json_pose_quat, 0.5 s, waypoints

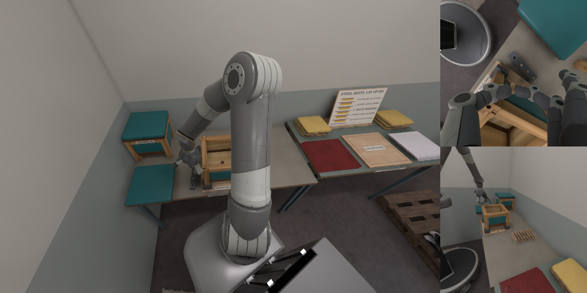R 498 -2 230, 7 1 -100, 98 20 7, 3, tips 0 -15 157, 30 97 175, 0 11 159, -30 97 175. Base. Head -32 49. Camera 7 116 969, 56 -34 -75, -52 -85 0
{"arm": {"position": [0.498, -0.002, 0.230], "rotation": [0.027, 0.631, 0.775, 0.026], "gripper": 0.003, "thumb": [0.000, -0.015, 0.157], "index": [0.030, 0.097, 0.175], "middle": [0.000, 0.011, 0.159], "ring": [-0.030, 0.097, 0.175]}, "base": [0.000, 0.000, 0.000], "head": [-0.550, 0.855]}

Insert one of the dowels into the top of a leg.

{"arm": {"position": [0.463, -0.055, 0.262], "rotation": [0.023, 0.614, 0.789, 0.023], "gripper": 0.000, "thumb": [0.000, 0.001, 0.147], "index": [0.030, 0.094, 0.176], "middle": [0.000, -0.015, 0.141], "ring": [-0.030, 0.095, 0.176]}, "head": [-0.547, 0.855]}
